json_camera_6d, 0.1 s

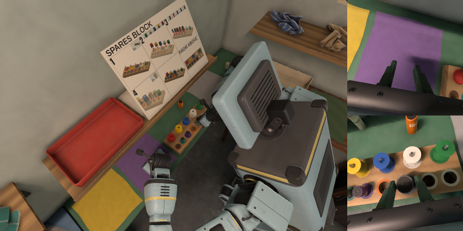R 146 26 1057, -37 20 91, 60 -70 40, 44. L -120 226 915, -33 20 92, 63 -68 37, 38. Base. Camera 969, -6 -54 -84
{"right": {"position": [0.146, 0.026, 1.057], "rotation": [-0.709, -0.691, -0.139, 0.600, -0.695, 0.395], "gripper": 0.044}, "left": {"position": [-0.120, 0.226, 0.915], "rotation": [-0.699, -0.708, -0.101, 0.633, -0.678, 0.373], "gripper": 0.038}, "base": [0.000, 0.000, 0.000]}

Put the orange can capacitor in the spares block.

{"right": {"position": [0.146, 0.023, 1.052], "rotation": [-0.710, -0.691, -0.138, 0.600, -0.696, 0.395], "gripper": 0.044}, "left": {"position": [-0.120, 0.226, 0.915], "rotation": [-0.699, -0.708, -0.101, 0.633, -0.678, 0.373], "gripper": 0.038}, "base": [0.000, 0.000, 0.000]}
